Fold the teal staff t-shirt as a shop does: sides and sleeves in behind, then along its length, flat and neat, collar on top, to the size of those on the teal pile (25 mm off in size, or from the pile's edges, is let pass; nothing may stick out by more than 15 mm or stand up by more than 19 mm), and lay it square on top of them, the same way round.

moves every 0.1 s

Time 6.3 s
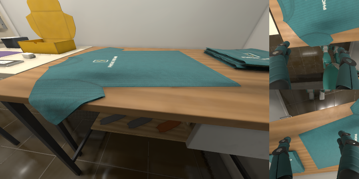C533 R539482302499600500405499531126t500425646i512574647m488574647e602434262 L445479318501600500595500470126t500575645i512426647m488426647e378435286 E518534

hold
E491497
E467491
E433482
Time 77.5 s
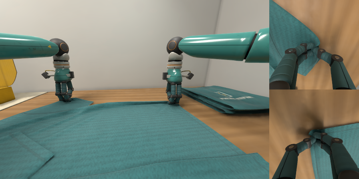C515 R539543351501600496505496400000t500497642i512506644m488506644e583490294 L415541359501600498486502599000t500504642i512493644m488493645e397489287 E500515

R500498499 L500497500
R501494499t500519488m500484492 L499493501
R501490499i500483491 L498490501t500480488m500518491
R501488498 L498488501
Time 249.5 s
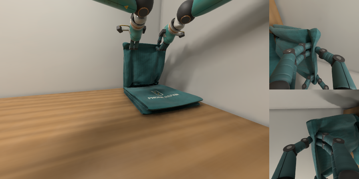C515 R533474409479535591508594466003t500490643i512510644m488509644e585442292 L493473394484536592494407535004t500509643i512489645m488488645e440450299 E500515

R503508491495501498500 L503507492495501499500i500519491
R503508492495501499500 L503507492496500499500
R503507493496501499500 L502507492496500499500
R503507493496501499500 L502507493496500499500
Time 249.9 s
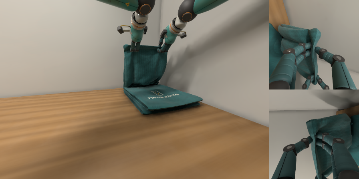C515 R535478405481542589509591459003t500490643i512510644m488510644e586440291 L495476390485542590493409541004t500509643i512488645m488488645e439450300 E500515

R502506494496501499500 L502506494496500499500
R502505495497501499500 L502505495497500500500m500520491
R501503497498501500500 L501503497498500500500
R501502499 L500502498
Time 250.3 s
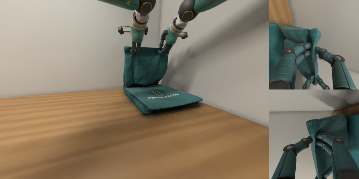C515 R536480403482546587509589455002t500490643i512510645m488510644e587439290 L496479388485546588492411545003t500509643i512488645m488488646e439450300 E500515

R500501499499500500500 L500501499499500500500
hold
hold
hold
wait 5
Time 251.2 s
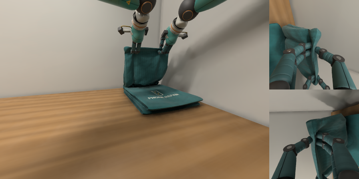C515 R536480403482547587509588454002t500490643i512510645m488510644e587439290 L496479388485547587492412546003t500509643i512488645m488488646e439450300 E500515

hold
R500500501 B500500499
R499500502 L499499501 B499502497
R498500504500499500500 L498500502500499500500 B498505495
R497499505 L496500502 B497507494
